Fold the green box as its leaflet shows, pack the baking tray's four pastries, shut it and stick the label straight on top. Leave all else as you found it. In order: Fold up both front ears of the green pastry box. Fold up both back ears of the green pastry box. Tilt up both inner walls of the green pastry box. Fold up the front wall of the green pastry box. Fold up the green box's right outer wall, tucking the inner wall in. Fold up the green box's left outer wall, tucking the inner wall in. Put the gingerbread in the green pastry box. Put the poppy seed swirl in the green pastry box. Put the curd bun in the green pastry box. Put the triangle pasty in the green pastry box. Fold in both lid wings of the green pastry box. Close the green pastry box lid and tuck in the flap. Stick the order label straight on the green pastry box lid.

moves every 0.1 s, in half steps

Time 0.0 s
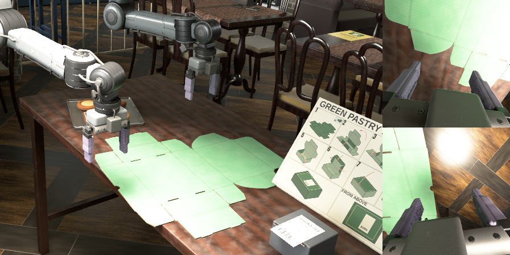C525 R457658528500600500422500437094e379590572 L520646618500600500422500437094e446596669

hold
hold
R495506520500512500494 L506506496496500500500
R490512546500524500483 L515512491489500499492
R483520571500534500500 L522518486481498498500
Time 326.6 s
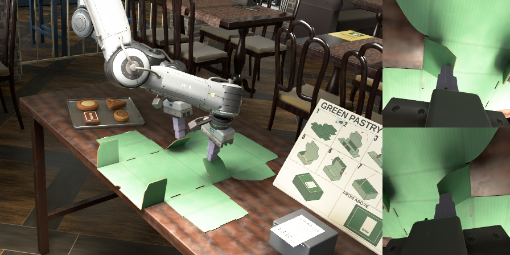C525 R531676570496598520562518424000e467595522 L505675603518598491560482422000e421601654

R505448445509502476500 L449448516522500486500
R510462436508502477500 L437464526520500489500
R516480417502500486500 L422484537515498496500
R518494403497500492500 L407498543510496502500
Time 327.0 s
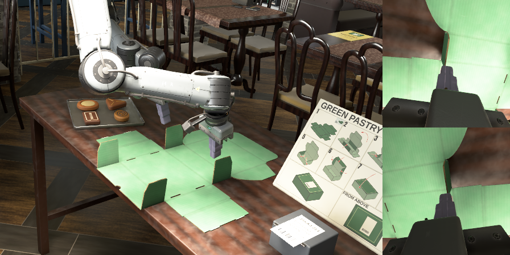C525 R533667555511596524563512424000e456593508 L491667608526596504559488420000e429600675

R521500397494502493500e491482458 L405502544508498506500e518484572
R520502399494502495500 L407502545506498505500e525482564
R520502399495502496500 L408502546506498505500e532482554
R520500399495502496500 L407502543506498505500e541480545
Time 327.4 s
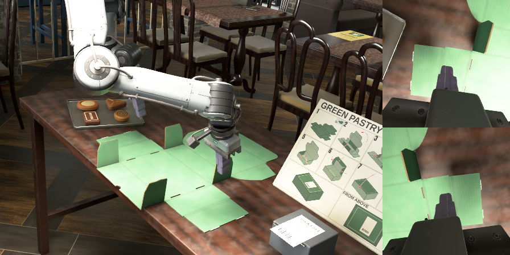C525 R537668532516597520563506422000e455589498 L470667618523597509560494420000e434597689

R521502397493502497500 L406504543506498505500e550478540
R519508412492502498500 L419508538503498508500e513482534
R513518442491502505500 L449520525498498510500e427496530
R508528468489500510500 L468528516494500513500e365496522
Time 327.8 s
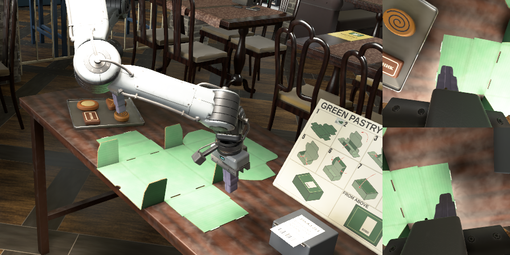C525 R541670513516598514562502421000e458585493 L453669625517598511562498421000e432594697

R506532478489500510500 L476532518493500515500e358488512
R508532477489500510500 L481532518492500512500e376482502
R509534480488500512500 L486536511490500513500e388482486
R508540486486500516500 L491540509487500514500e393484464
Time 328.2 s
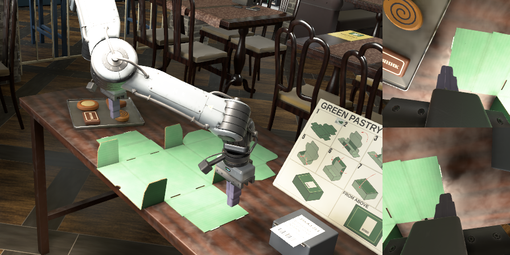C525 R543677508507600506562500421000e466584496 L448677628506600505562500421000e404591697

R507536494489500515500 L492536512489500515500e416488457
R503518497492500507500 L494520508494500508500e457494474
L501506503e488498492
hold
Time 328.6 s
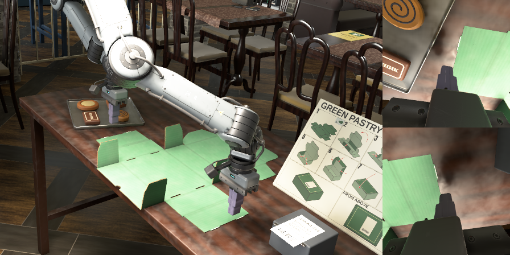C525 R544682507500600500562500421000e473584500 L447682630500600500562500421000e393589691

hold
R503500508 L516500483500514500510
R503498517 L533500462500532500525
R510494527 L547500445500544500500
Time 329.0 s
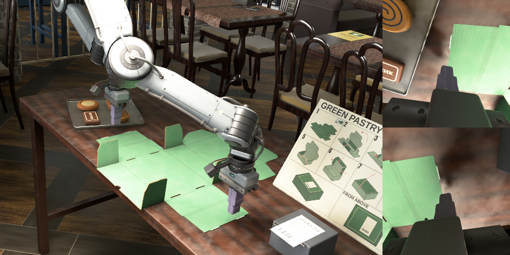C525 R544682509500600500562500421000e473584501 L451682626500600500552500415005e397592690

R510494535 L553502436500552500535
R513494543 L557502434500556500500
R515494549 L557500434500556500519
R514492551 L557500434498556499500
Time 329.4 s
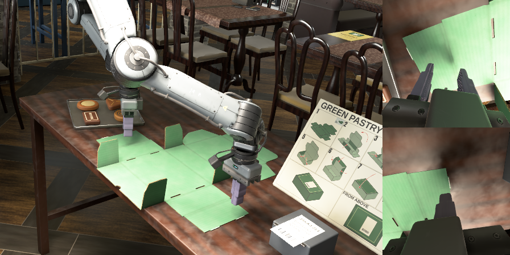C525 R547680518500600500562500421000e475585505 L463682611500600500513500401052e412598681

R513492552 L555500433497556501512
R514492551 L555500433499554502500
R514492551 L558500432500554500510
R514494551 L558502432500556500500
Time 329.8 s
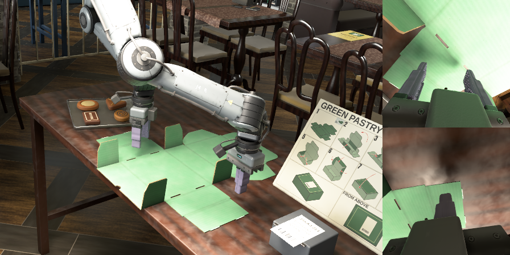C525 R550679530500600500562500421000e478586511 L475683596500600500470500405074e426601667

R512494550 L555502433500556500510
R513492543 L555500433498554499500
R511494538 L554500435498552499500
R508496530 L547500445500546500500
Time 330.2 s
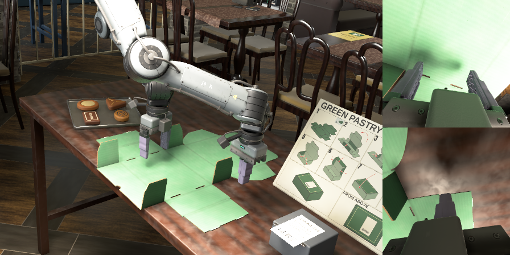C525 R553677540500600500562500421000e481586517 L488683581500600500433500426084e442599653

R506498520 L537500458500536500500
L519500478500520500500
hold
L497500501
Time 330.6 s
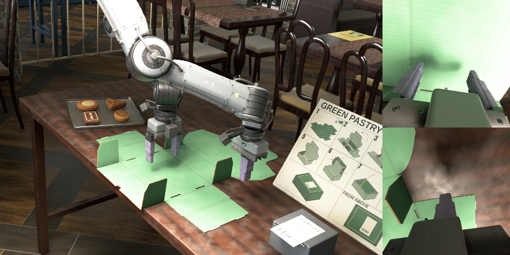C525 R554677542500600500562500421000e482586519 L493683575500600500421500439084e449597646

hold
R502498501
R502500505 L501500503 B500500498
R504500511500498500500 L502500505500498500500 B500500495
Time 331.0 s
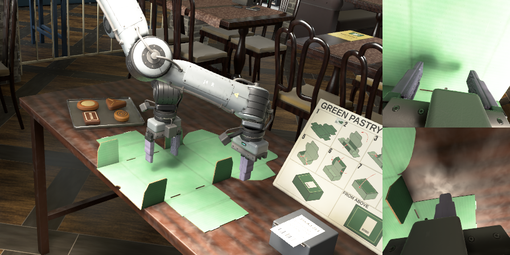C525 R554677543500600500562500421000e482586519 L493683575500600500421500439084e449597647

R506500516500496500500 L503500508500496500500 B500500492
R508500521500496500500 L504500511498494499500 B501500489
R510500527500494500500 L504500515500494500500 B501501485
R514498533500492500500 L505500518500492500500 B501501483
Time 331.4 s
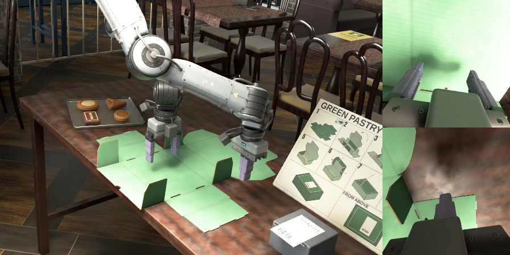C525 R554677543500600500562500421000e482586520 L493683576500600500421500438084e450597648

R515500535500492500500 L503500517500492500500 B500501481
R514500537500492500500 L504502520500492500500 B500500480
R513500539500492500500 L507500519500492500500 B501500479
R516500538500492500500 L506500520500492500500 B501501478
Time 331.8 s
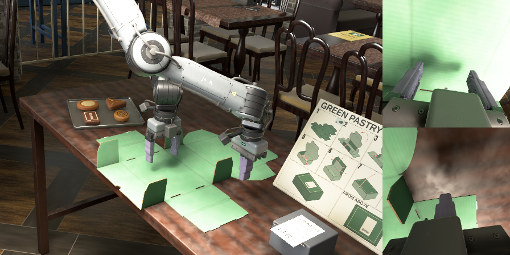C525 R554677543500600500562500421000e482584521 L493683576500600500421500438084e451598649

R517498539500492500500 L506500520500490500500 B501501478
R514500537500492500500 L503500521500490500500 B501500480
R514500533500492500500 L503500517500492500500 B501500482
R511500529500492500500 L505500513500494500500 B500501484
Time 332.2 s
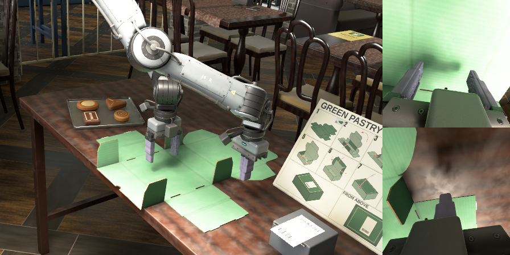C525 R554677543500600500562500421000e482582523 L493683576500600499422500438084e453599651

R510500527500494500500 L505500513500496500500 B500501486
R506502520500496500500 L501500512500496500500 B501500488
R507498514 L501500507500496500500 B501500491
R504498506500498500500 B500500495
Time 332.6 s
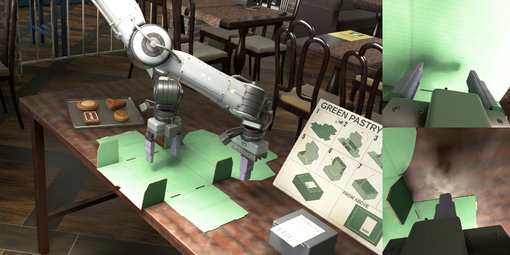C525 R554677543500600500562500421000e482581525 L493683575500600499422500438084e454600651

hold
R499502502 L499500502
hold
hold
